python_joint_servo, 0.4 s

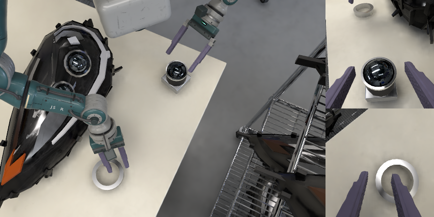R joints 40 33 -91 86 16 -56 -96, 355 -151 85, 45 -3 -89, -5 -100 0, 38. L joints -43 47 -25 100 -46 22 -134, 113 127 119, 38 -73 -57, -88 -47 0, 80. Torso joints 814. Camera 522 -67 951, -31 10 -94, 33 94 -1
right.servo_j([0.695, 0.574, -1.585, 1.507, 0.272, -0.973, -1.676])
right.gripper.move(0.038)
left.servo_j([-0.749, 0.815, -0.437, 1.740, -0.796, 0.392, -2.334])
left.gripper.move(0.080)
torso.move(0.814)

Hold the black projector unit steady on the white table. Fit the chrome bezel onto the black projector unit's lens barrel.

right.servo_j([0.669, 0.540, -1.590, 1.426, 0.236, -0.924, -1.660])
left.servo_j([-0.689, 0.711, -0.405, 1.520, -0.784, 0.543, -2.427])
